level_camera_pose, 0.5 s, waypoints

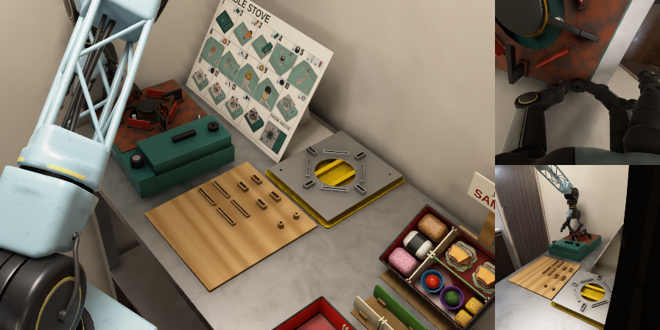R -372 875 1187, -7 100 4, -66 -2 -75, 21, tips 0 -23 175, 30 111 167, 0 21 177, -30 112 167. Camera 969, 0 68 74, 100 -1 0
R407719547493600504434498425021t500500500i500500500m500500500r500500500

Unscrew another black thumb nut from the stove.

R407718547492600504479502402006t500507498i500485508m500489497r500487508
